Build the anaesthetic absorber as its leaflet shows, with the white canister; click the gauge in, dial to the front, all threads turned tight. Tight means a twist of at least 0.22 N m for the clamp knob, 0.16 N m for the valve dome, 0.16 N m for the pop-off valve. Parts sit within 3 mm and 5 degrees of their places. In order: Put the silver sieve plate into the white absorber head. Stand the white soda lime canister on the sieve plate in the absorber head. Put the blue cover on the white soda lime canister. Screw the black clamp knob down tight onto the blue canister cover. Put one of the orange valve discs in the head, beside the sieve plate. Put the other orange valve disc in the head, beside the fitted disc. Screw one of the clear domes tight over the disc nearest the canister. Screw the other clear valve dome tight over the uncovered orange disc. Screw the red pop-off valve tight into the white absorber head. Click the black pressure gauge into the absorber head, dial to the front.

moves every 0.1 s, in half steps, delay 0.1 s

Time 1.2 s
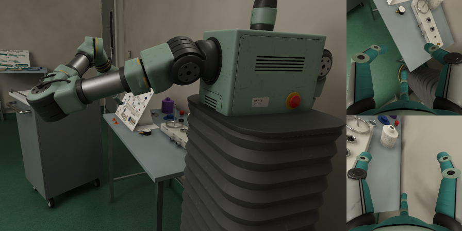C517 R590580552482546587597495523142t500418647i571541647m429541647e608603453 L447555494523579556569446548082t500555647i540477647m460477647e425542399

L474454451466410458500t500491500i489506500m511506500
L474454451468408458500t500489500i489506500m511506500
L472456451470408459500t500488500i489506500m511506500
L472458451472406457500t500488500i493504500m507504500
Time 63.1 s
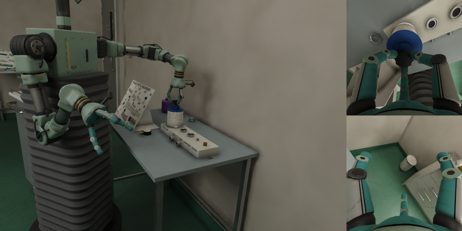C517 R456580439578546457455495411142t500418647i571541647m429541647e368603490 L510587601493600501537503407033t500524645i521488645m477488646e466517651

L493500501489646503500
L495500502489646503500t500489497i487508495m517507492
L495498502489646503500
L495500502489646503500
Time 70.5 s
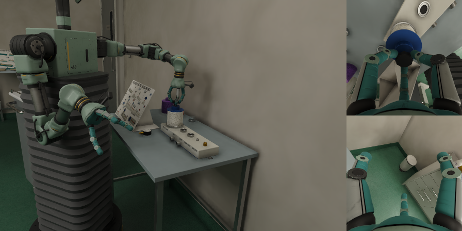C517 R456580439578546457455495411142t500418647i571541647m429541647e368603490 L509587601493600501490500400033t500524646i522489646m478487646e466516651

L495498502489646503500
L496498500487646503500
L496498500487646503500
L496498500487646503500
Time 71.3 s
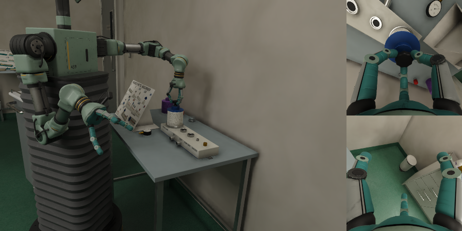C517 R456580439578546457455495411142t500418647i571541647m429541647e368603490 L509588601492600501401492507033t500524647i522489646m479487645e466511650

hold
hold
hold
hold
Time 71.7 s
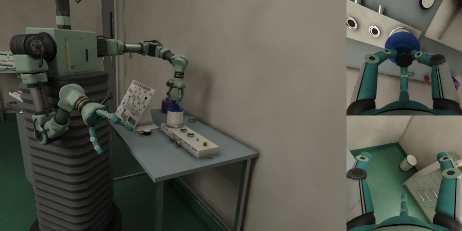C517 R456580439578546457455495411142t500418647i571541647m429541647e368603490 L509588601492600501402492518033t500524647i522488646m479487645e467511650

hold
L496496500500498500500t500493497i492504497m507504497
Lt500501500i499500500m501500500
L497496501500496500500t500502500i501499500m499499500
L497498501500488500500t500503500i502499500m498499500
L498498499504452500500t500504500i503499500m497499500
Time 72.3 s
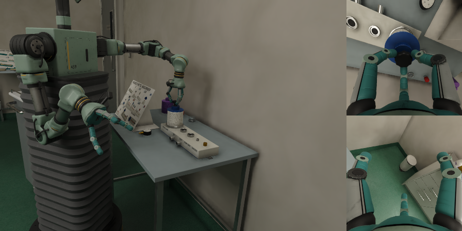C517 R456580439578546457455495411142t500418647i571541647m429541647e368603490 L509587601492600501402492517037t500526647i524487646m478486646e466511650

L498498499507412499500t500506500i504498500m495498500
L498496499510380498500i504497500m495498501
L496496498512364499500i502498500m497499501
L496496498512358499500i500499500
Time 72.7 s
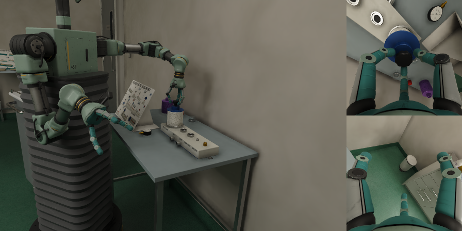C517 R456580439578546457455495411142t500418647i571541647m429541647e368603490 L509588601492600501408493462048t500532647i529484646m473484646e466513651

L496496498512356499500
L496496498513356497500
L498498499513356497500
L496498498513354497500e501510498
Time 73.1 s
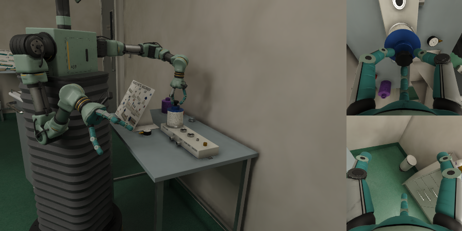C517 R456580439578546457455495411142t500418647i571541647m429541647e368603490 L509587601492600501463498407048t500532647i528484646m472484647e466515651

L496498498512354499500
L498496499513354497500
L498496499512356499500
L496496498512356499500
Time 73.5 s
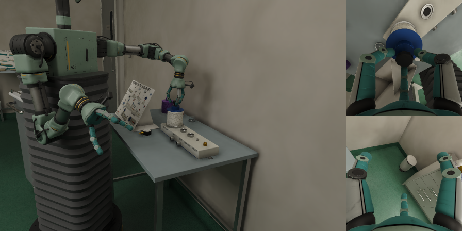C517 R456580439578546457455495411142t500418647i571541647m429541647e368603490 L509588601492600501532503405048t500532647i528484646m472484647e466516651

L496496498512356499500
L496498500513356497500
L496496498513354497500
L498496499513354497500
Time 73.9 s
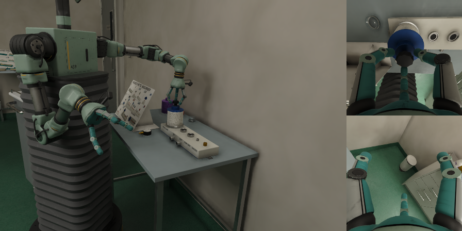C517 R456580439578546457455495411142t500418647i571541647m429541647e368603490 L509588601492600501594508465048t500532647i528484646m472484647e465519651

L496496498512354499500
L498498499512356499500
L496498498512356499500
L496498498512356499500
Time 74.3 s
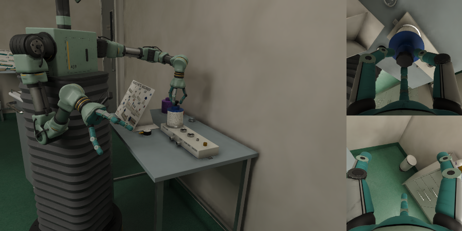C517 R456580439578546457455495411142t500418647i571541647m429541647e368603490 L509588601492600500594508534048t500532647i528484646m472484647e465521651

L496496498512356499500
L496496498512356499500
L496496498513356500500e503512495
L498496499514354498500
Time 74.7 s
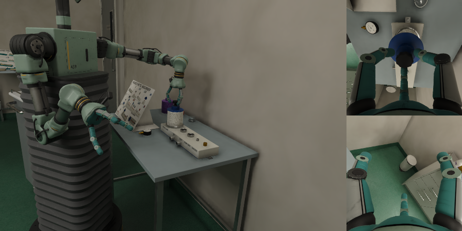C517 R456580439578546457455495411142t500418647i571541647m429541647e368603490 L509587601492600500541503591048t500532647i528484646m472484647e465524651

L498498499512354499500
L498496499513354497500
L496498500512362499500t500495500i496502500m503502500
L496496500509402500500t500494500m504503500
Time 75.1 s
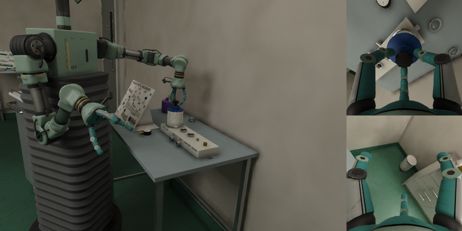C517 R456580439578546457455495411142t500418647i571541647m429541647e369603490 L509588601492600501455496589047t500531647i527485646m473484647e464527651

Li496502500m504503500
Lt500494500i496502500m504503500
Lt500495500i496502500m504502500
L496498498501502498500t500494500i496502500m501500500
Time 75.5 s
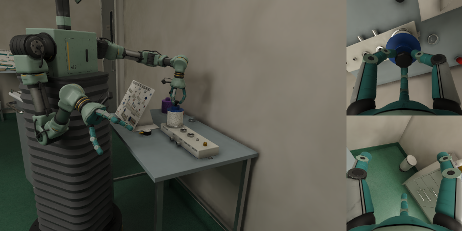C517 R456580439578546457455495411142t500418647i571541647m429541647e369603490 L509587601491600501435494576037t500525647i524487647m476486647e464528651

L496498498498510499500t500497498i496502498m505503498
L498498499496544500500t500492496i490506495m511507495
L498498499493582501500t500488494i484509492m518510492
L498496499491616500500t500487495i484510493
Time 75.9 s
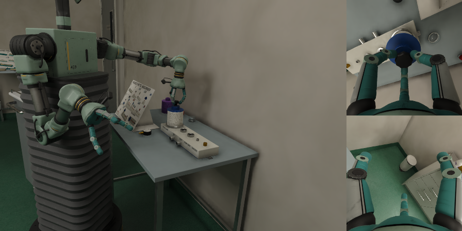C517 R456580439578546457455495411142t500418647i571541647m429541647e369603490 L509588601491600501451495587034t500523646i522487646m477487646e464528651

L496496498488634501500t500487495
L496496498488642501500
L496496498488644501500
L496496498488646501500
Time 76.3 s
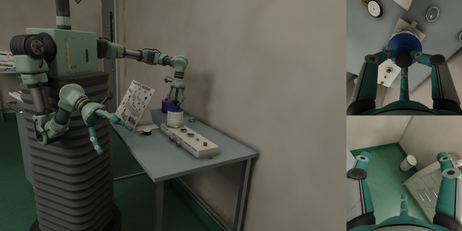C517 R456580439578546457455495411142t500418647i571541647m429541647e369603490 L509588602492600501513500599033t500523646i521487646m477487646e465526651

L495496497487646503500
L495496497487646503500
L495496497487646503500
L495496497487646503500t500488495i486510492m519508491
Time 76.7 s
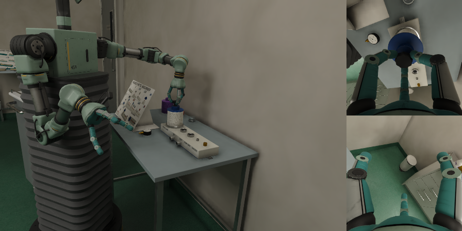C517 R456580439578546457455495411142t500418647i571541647m429541647e369603490 L510588602492600501586506551033t500523646i521487647m477488647e465522651

L493496496487646503500
L492496498487646503500
L492496498487646503500
L492496498487646503500
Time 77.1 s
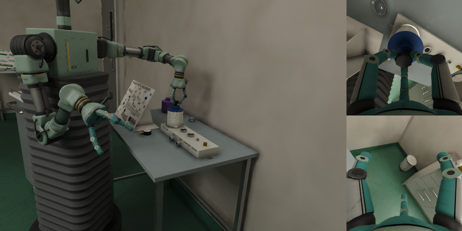C517 R456580439578546457455495411142t500418647i571541647m429541647e368603490 L510588601493600501598507483033t500523646i522488646m477487647e465520651

L493498501489646503500
L493498501489646503500
L493498501489646503500
L493498501489646503500
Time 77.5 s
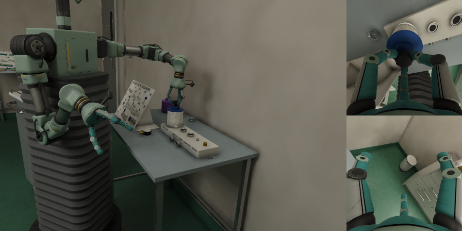C517 R456580439578546457455495411142t500418647i571541647m429541647e368603490 L510588601493600501547504412033t500523646i522488646m478487647e466517651

L495498502489646503500
L495496502489646503500
L495498502489646503500i484507494m516508492
L495496502489646503500
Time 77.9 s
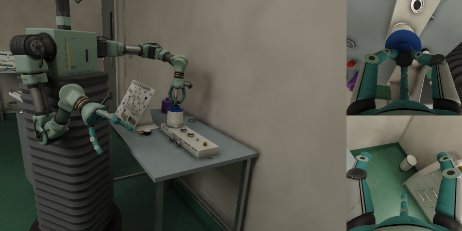C517 R456580439578546457455495411142t500418647i571541647m429541647e368603490 L509588601493600501469498405033t500524646i522489645m478487646e466515651

L495498502489646503500
L496496503489646503500
L496496503490646502500e506480492
Re503498499 L496496503488644501500
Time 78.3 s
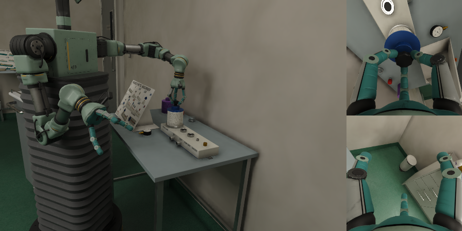C517 R456580439578546457455495411142t500418647i571541647m429541647e368603490 L509588601492600501410493456033t500524646i522489646m479488646e466513651

L497496501490638502500
L497498501492600503500
L497496501496558503500
Lm515509493
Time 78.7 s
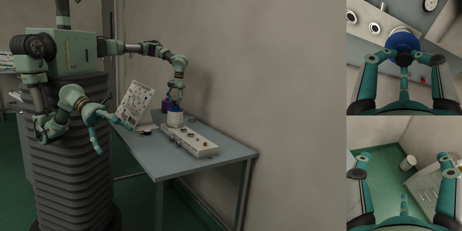C517 R456580439578546457455495411142t500418647i571541647m429541647e368603490 L509588601492600500402492516033t500524646i523488646m479487646e466511650

hold
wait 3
Lt500493497i491504497m507505497
L496496500500498500500t500500499i499500500m501500500
Lt500502500i501499500m499499500
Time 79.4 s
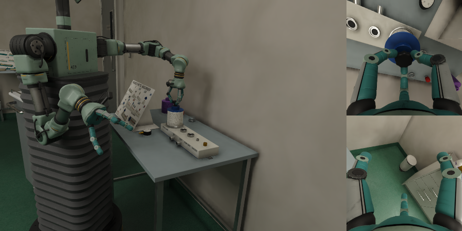C517 R456580439578546457455495411142t500418647i571541647m429541647e368603490 L509588601492600501402492519034t500525647i523488646m478487646e466511650

L496498500502490501500t500503500i502499500m498499500
L496498498504452500500t500503500i503498500m497499500
L496498498507410499500t500506500i504497500m495498500
L498496499510378498500i504497500
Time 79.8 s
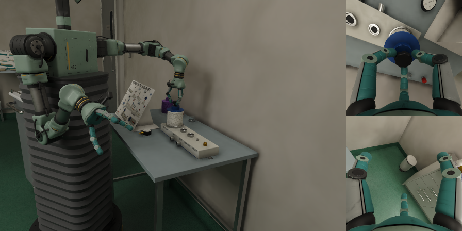C517 R456580439578546457455495411142t500418647i571541647m429541647e368603490 L509588601492600501400492498042t500529646i527486646m475486646e466512650

L498496499512364499500i501498500
L496496498512358499500
L496498498513356497500
L496496498513356497500
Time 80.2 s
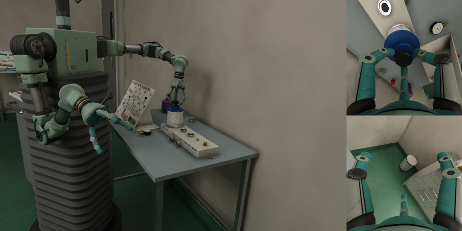C517 R456580439578546457455495411142t500418647i571541647m429541647e368603490 L509588601492600501429495430048t500532646i528484646m472484646e466514651

L496498498513356497500e501510498
L498496499512354499500
L496496498512354499500
L498496499512354499500
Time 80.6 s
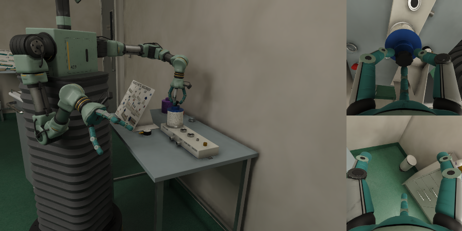C517 R456580439578546457455495411142t500418647i571541647m429541647e368603490 L509588601491600501501501400048t500532646i528484646m472484646e466516651

L498496499513356497500
L496498500513356497500
L496496498513354497500
L496498498512354499500
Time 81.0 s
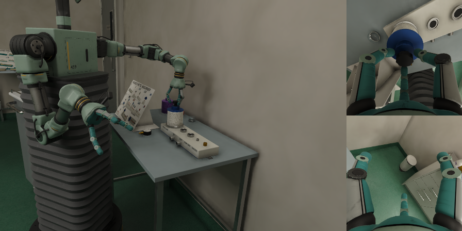C517 R456580439578546457455495411142t500418647i571541647m429541647e368603490 L509588601492600501572506431048t500532646i528484646m472484646e466518651

L496496498512354499500
L498498499512356499500
L496496498512356499500
L498496499513356497500
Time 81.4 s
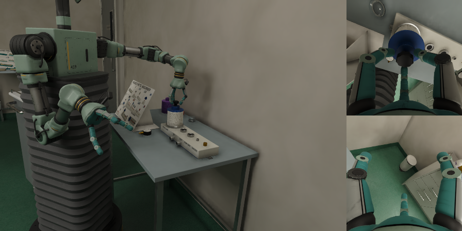C517 R456580439578546457455495411142t500418647i571541647m429541647e368603490 L509588601492600500600508504048t500532646i528484646m472484646e465521651

L496496498514354498500
L496496498512354499500e503514495
L496498498512354499500
L498498499512356499500
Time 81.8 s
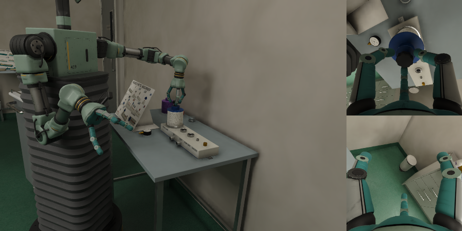C517 R456580439578546457455495411142t500418647i571541647m429541647e368603490 L509588601492600500566505575048t500532646i528484646m472484646e465523651

L497498501512356499500
L496496498513356497500
L496496498513354497500
L496496498512354499500
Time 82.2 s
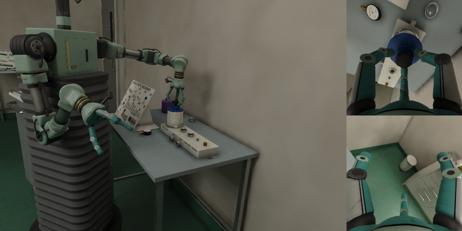C517 R456580439578546457455495411142t500418647i571541647m429541647e368603490 L509588601492600501493499600048t500532646i528484646m472484646e464526651

L498496499512362499500t500496500i497502500m503502500
L496498498509400500500t500495500i496502500
Li496502500m504502500
L498496499503480499500t500495500i496502500m504502500
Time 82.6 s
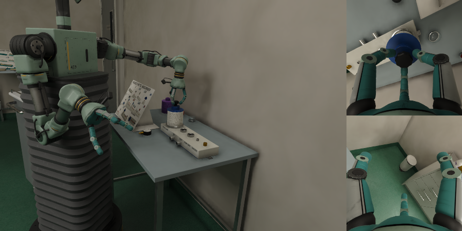C517 R456580439578546457455495411142t500418647i571541647m429541647e368603490 L509588601492600501439494579042t500528646i525486646m475486646e464528651

L497496501t500495500i496502500
L497496501500502500500t500495500i496502500m499500500
L496496500498510499500t500498499i496502499m503502499
L498498499496544500500t500494497i491506496m510506496
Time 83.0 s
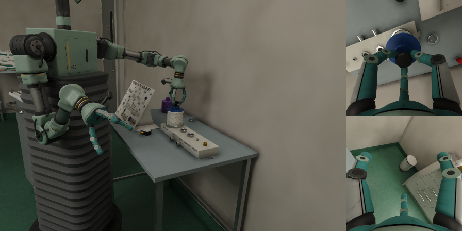C517 R456580439578546457455495411142t500418647i571541647m429541647e368603490 L509588601492600501436494577037t500525647i523486647m476486647e464529651

L498498499493584501500t500492496i489508494m513508495
L498498499490616502500m512506495
L496496498488634501500i489506495
L496496498488642501500
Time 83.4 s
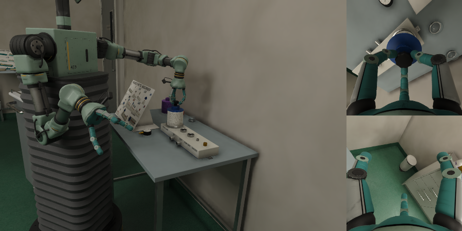C517 R456580439578546457455495411142t500418647i571541647m429541647e368603490 L509588601492600501484498599035t500524646i522487646m477487646e465527651

L496496498488644501500t500492497i489507495
L496496498488646501500
L496496498487646503500t500492497i488508495m513506495
L495496497487646503500t500491497i487508494m514507494
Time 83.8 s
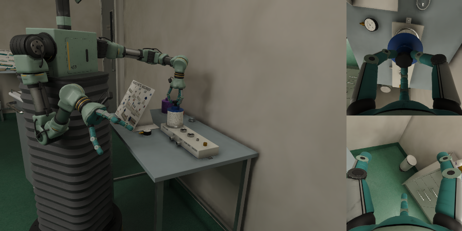C517 R456580439578546457455495411142t500418647i571541647m429541647e368603490 L509588601492600501560504580034t500524646i522487646m477487646e465524651

L495496497487646503500m515507494
L495496497487646503500t500489496i485509493m517508493
L494496499487646503500
L494496499487646503500i485509492
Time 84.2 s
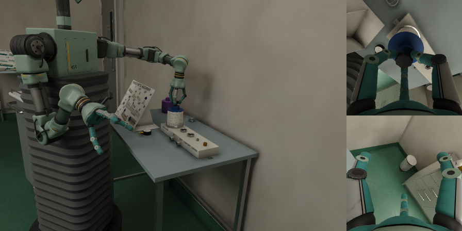C517 R456580439578546457455495411142t500418647i571541647m429541647e368603490 L510588601492600501597507522034t500524646i522487646m477487646e465522651

L494496499487646503500
L494496499487646503500
L494496499487646503500
L494496499487646503500
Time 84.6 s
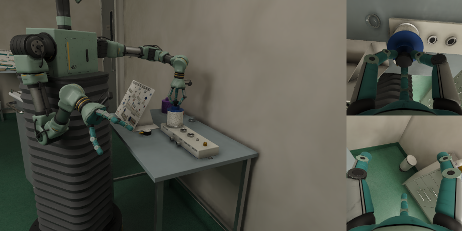C517 R456580439578546457455495411142t500418647i571541647m429541647e368603490 L510588601493600501583507445034t500524646i521488646m477487647e465519651

L493496501489646503500
L493496501489646503500
L493496501489646503500e509480491
L495496502489644503500
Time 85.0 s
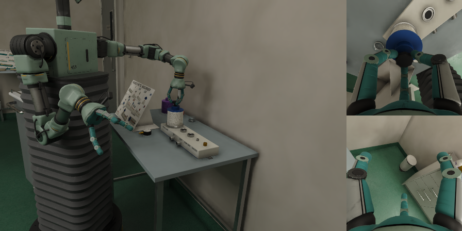C517 R456580439578546457455495411142t500418647i571541647m429541647e368603490 L509588601492600501508502400034t500525646i522488645m478488646e466516651

L495496502487644503500
L495496502487646503500
L496496500487646503500i485507494m516507492
L496496500490646502500
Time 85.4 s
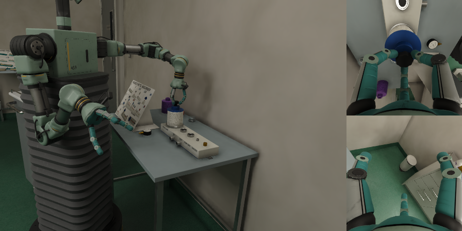C517 R456580439578546457455495411142t500418647i571541647m429541647e369603490 L509588601492600500435495425034t500525646i522489645m478488646e466514651

L496496500490646502500
L496496500490646502500
L496496500489638503500
L496496500492602503500
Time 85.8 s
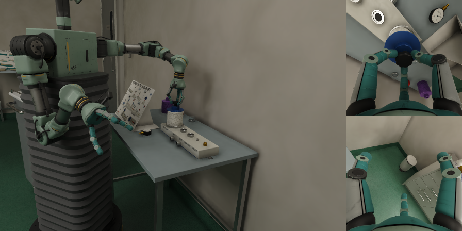C517 R456580439578546457455495411142t500418647i571541647m429541647e369603490 L509588601492600501400492494034t500525646i523488645m479487646e466512650

hold
Lt500488495i484506494m514508494
hold
hold
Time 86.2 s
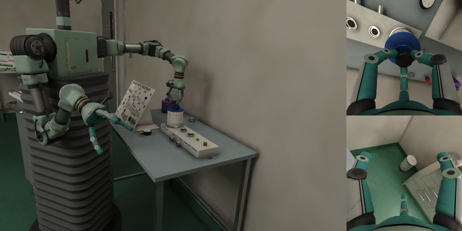C517 R456580439578546457455495411142t500418647i571541647m429541647e369603490 L509588601492600501402492519034t500524646i523488646m479487645e467511650

hold
Lt500494498i492504497m507504497
L496496500500498500500t500501500i500501500m501500500
Lt500502500i501499500m499499500
L496496500502490501500t500503500i502499500m498499500
L496498498504452500500t500504500i503498500m497499500
L498498499507408499500m497499500
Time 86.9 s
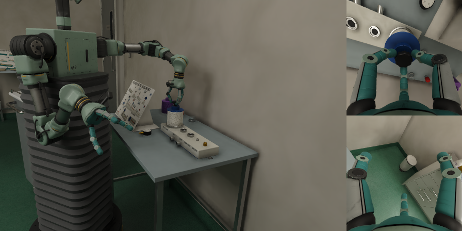C517 R456580439578546457455495411142t500418647i571541647m429541647e369603490 L509588601492600501402492516039t500527646i525487646m477485646e467511650

L498498499510374498500m498499500
L498496499512358499500t500502500m498499500
L496496498512352499500t500502500i500499500
L496496498513350497500i500499500m498500500
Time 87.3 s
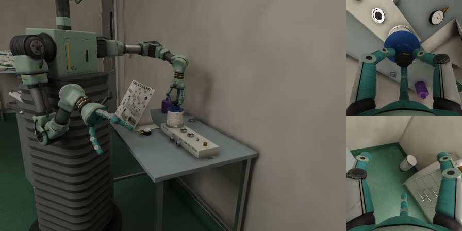C517 R456580439578546457455495411142t500418647i571541647m429541647e369603490 L509588601492600501408493461044t500530647i527486646m474485646e466513650

L496498500513350497500m499500501
L496496498513350497500m499500501
L498496499512350499500e501506498
L498496499512350499500
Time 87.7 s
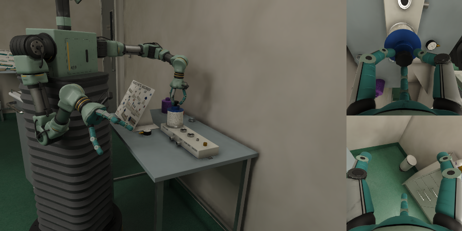C517 R456580439578546457455495411142t500418647i571541647m429541647e369603490 L509588601492600501476499403047t500532647i527485646m473484647e466516651

L498496499512350499500
L496498498514350498500
L496498498514350498500
L496498498513350497500
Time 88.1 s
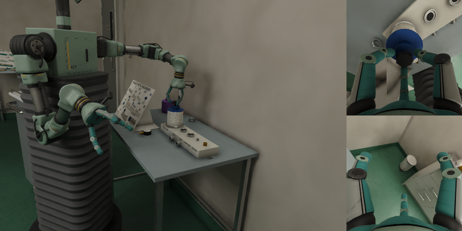C517 R456580439578546457455495411142t500418647i571541647m429541647e368603490 L509588601492600501555505417047t500532647i527485646m472484647e466517651

L496496498513350497500
L498496499513350497500
L496496500512350499500
L498496499512350499500
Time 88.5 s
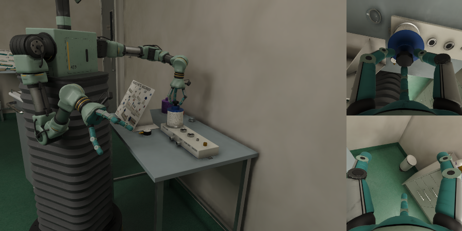C517 R456580439578546457455495411142t500418647i571541647m429541647e368603490 L509588601492600501598508484047t500532647i527485646m472484647e465520651

L496498498512350499500
L498496499513350497500
L496498498514350498500
L496496498514350498500
